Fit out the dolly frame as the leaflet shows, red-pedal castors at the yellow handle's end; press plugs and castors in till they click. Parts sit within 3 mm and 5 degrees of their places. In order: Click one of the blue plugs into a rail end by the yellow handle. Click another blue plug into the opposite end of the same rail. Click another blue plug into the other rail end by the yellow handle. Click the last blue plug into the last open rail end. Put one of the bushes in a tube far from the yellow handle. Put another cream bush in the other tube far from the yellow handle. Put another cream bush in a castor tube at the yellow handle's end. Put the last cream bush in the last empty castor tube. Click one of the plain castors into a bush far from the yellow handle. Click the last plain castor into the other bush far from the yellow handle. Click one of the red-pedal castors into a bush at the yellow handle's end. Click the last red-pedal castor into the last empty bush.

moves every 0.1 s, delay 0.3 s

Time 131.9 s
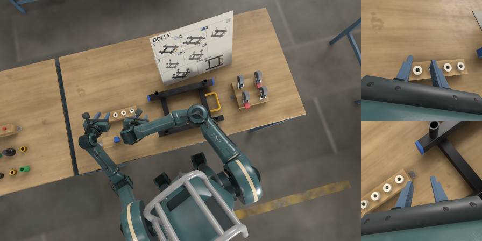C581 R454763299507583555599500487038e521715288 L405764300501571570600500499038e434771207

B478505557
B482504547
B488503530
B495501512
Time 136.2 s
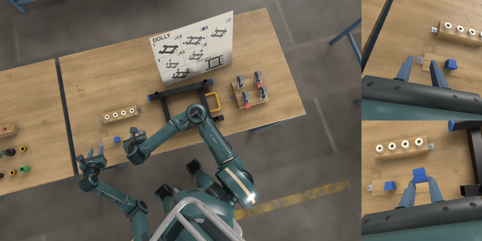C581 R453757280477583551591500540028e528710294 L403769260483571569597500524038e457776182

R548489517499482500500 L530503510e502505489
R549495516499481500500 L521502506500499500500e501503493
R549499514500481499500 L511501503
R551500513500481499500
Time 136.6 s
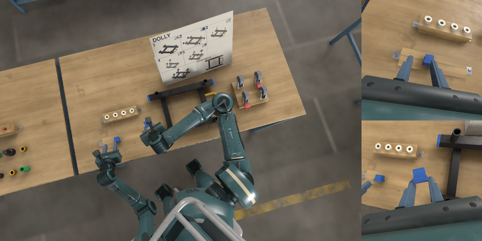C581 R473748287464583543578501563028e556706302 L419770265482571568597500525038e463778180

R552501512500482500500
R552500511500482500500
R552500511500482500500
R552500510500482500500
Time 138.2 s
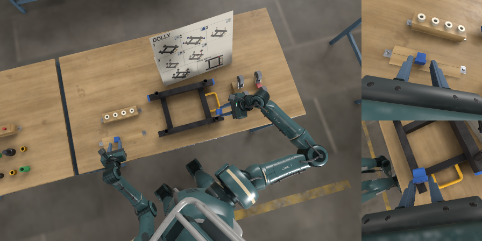C581 R563749304444582492486500599028e637707248 L422771265482571568597500526038e464779179

R512550502e498503503
R503548500501499499500e498504506 Le499501502
R497538498e497503507
R493526498
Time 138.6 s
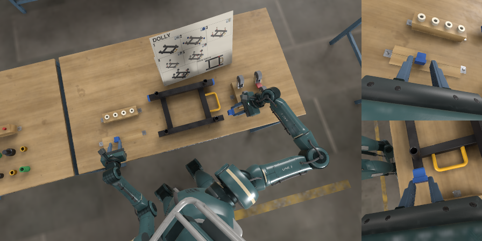C581 R574761306445582485474501597028e637707247 L422771265482571568597500526038e464779179

R494514499
hold
hold
hold
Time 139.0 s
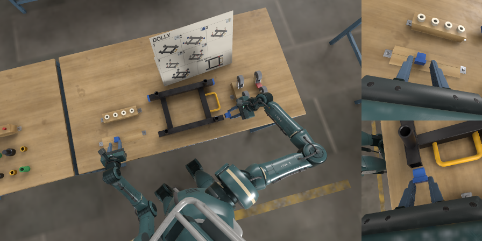C581 R573776305446583485474500597028e636708250 L422771265482571568597500526038e464778179

hold
L500509502500501500500e495502493
L499519503e495504489
L499523503e500504489
L499520504500501500500
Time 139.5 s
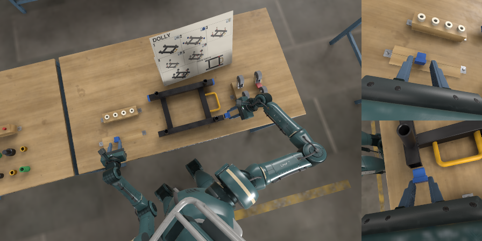C581 R573776305446583485474500597028e636708250 L422772266482571568597500525038e463779178

L499517503
L499513502
L500506501
hold
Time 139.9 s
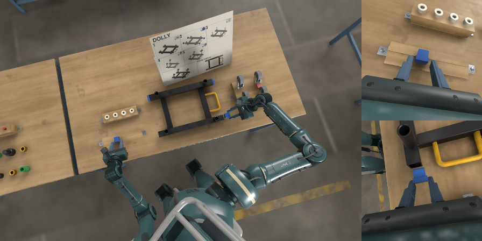C581 R573776305446583485474500597028e636708250 L421781267483571568597500524038e464780174

L500500500
hold
L500500500500500500462
hold
hold
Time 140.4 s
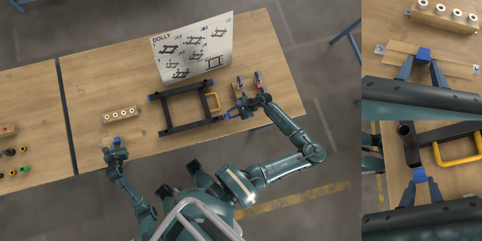C581 R573776305446583485474500597028e636708250 L421782267483571568597500524038e464780174

hold
L501498500
L504489503500503500500
L508481507500506500500
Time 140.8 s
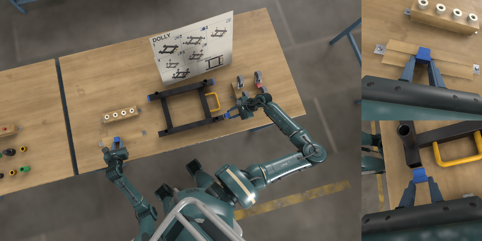C581 R573776305446583485474500597028e636708250 L421782267483571568597500524028e464780174

L515485512500512500500e500494517
L522494515500517500500e503495516
L525499516500519500500
L526499515500520500500
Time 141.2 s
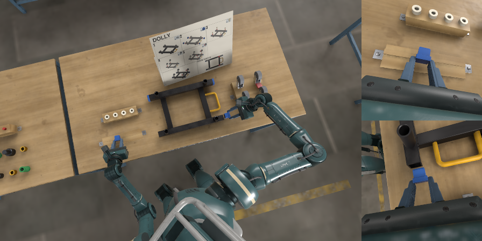C581 R573776305446583485474500597028e636708250 L425777270490571569599500515028e463779178

L526499513500520500500
L525499511500520500500
L525500509500520500500
L524499507500520500500
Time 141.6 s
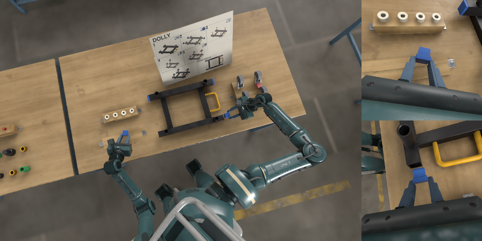C581 R573776305446583485474500597028e636708250 L435776277510571569599500486028e461777183

L524499505500520500500e488494506
L523499503500519500500e485494504
L521499501500519500500
L521499500500520500500
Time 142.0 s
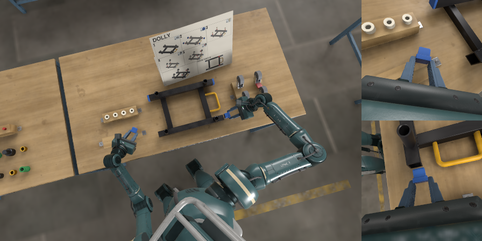C581 R573776305446583485474500597028e636708250 L446776280530571563590500457028e458774186

L520499499500520500500
L518500497500520500500
L517500495500519500500
L516499494500519500500
